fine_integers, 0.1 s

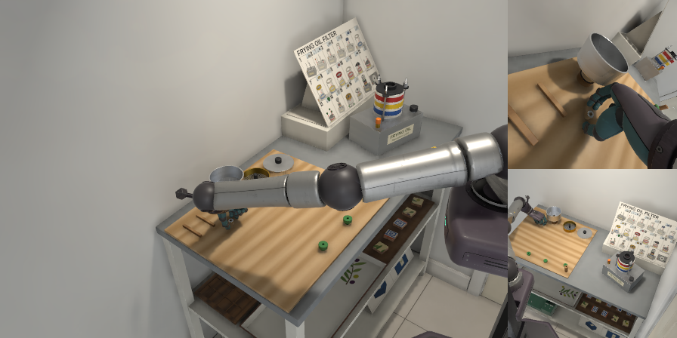R 733 49 887, 1 -6 -100, 7 -100 6, 33, tips 15 23 124, 24 71 125, 6 71 125, -10 40 66, -21 39 60. Base. Camera 198 854 1769, 39 -71 -59, -90 -42 -8
73340,4900,88688,30753,1122,75,3294,1493,2318,12407,2421,7120,12544,638,7104,12513,-985,3997,6587,-2148,3868,5959,0,0,0

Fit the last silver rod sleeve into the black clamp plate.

73322,4971,88708,30763,1139,81,2370,1493,2818,12407,2321,6620,12544,638,6604,12512,-987,3992,6580,-2125,3863,5962,3,7,0
